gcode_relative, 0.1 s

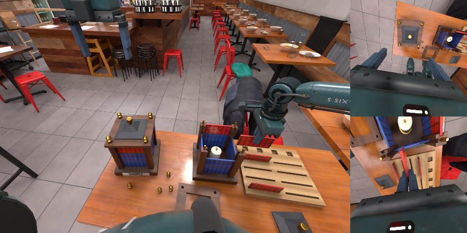R 499 -222 222, 0 0 -100, 100 3 0, 5. L 476 263 510, 0 0 -100, 0 -100 0, 110. Base. Camera 112 14 639, 74 13 -66, 17 -99 0

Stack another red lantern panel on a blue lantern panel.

T1 G91 G1 X-2.8 Y17.3 Z15.7 A0.1 B0.0 C0.3 S0.0
